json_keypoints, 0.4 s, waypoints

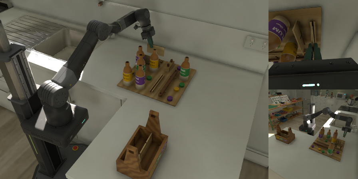R 359 705 1027, 34 -3 -94, 10 100 0, 4. Camera 827 -724 1924, -29 70 -65, 92 39 0
{"arm": {"points": [318.4, 709.2, 1140.0, 357.9, 693.6, 1027.1, 360.2, 717.2, 1027.2]}}

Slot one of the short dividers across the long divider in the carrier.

{"arm": {"points": [330.5, 659.6, 1247.6, 370.2, 645.7, 1134.8, 372.2, 665.6, 1134.8]}}
